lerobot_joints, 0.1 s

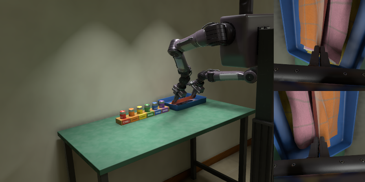R joints 13 6 -15 77 -2 -58 -73, 620 -170 878, 52 0 -85, 85 0 52, 2. L joints 78 3 -126 61 -39 -22 62, 620 21 878, 51 0 -86, -86 0 -51, 2. Torso joints 874. Base. Camera -789 1275 1412, 82 -53 -23, -55 -83 -6
{"right_j1.pos": 13.2, "right_j2.pos": 6.0, "right_j3.pos": -15.0, "right_j4.pos": 77.3, "right_j5.pos": -1.7, "right_j6.pos": -58.0, "right_j7.pos": -72.5, "right_grip.pos": 2, "left_j1.pos": 78.4, "left_j2.pos": 2.8, "left_j3.pos": -125.6, "left_j4.pos": 61.4, "left_j5.pos": -38.5, "left_j6.pos": -22.3, "left_j7.pos": 62.3, "left_grip.pos": 2, "t1.pos": 873.5, "forward.pos": 0.0, "left.pos": 0.0, "turn_left.pos": 0.0}

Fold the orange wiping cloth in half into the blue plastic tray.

{"right_j1.pos": 11.6, "right_j2.pos": 6.2, "right_j3.pos": -15.0, "right_j4.pos": 78.8, "right_j5.pos": -2.0, "right_j6.pos": -58.9, "right_j7.pos": -72.3, "right_grip.pos": 0, "left_j1.pos": 78.3, "left_j2.pos": 3.2, "left_j3.pos": -125.9, "left_j4.pos": 63.3, "left_j5.pos": -38.8, "left_j6.pos": -23.2, "left_j7.pos": 63.4, "left_grip.pos": 1, "t1.pos": 873.2, "forward.pos": 0.0, "left.pos": 0.2, "turn_left.pos": 0.0}
